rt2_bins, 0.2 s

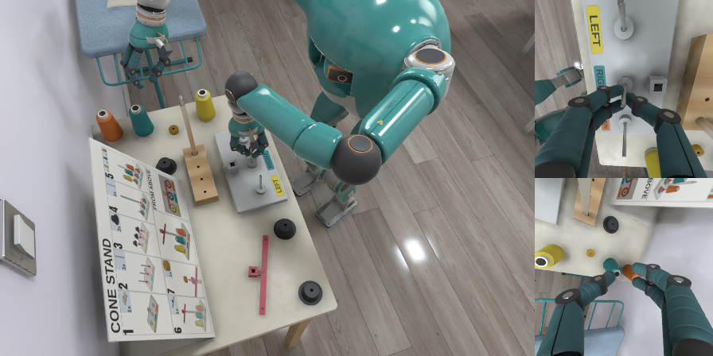R 593 -180 251, 37 4 -93, 93 5 37, 22, tips 0 -20 145, 12 19 146, -12 19 147. L 448 38 72, -3 7 -100, 91 -40 -6, 0, tips 0 8 145, 12 -8 147, -12 -5 146. Base. Camera 784 523 964, -31 -38 -87, -79 61 2

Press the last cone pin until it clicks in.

0 128 128 128 128 128 128 209 128 128 128 128 128 128 128 128 128 129 128 131 128 128 128 255 128 127 128 128 128 128 128 129 128 128 128 128
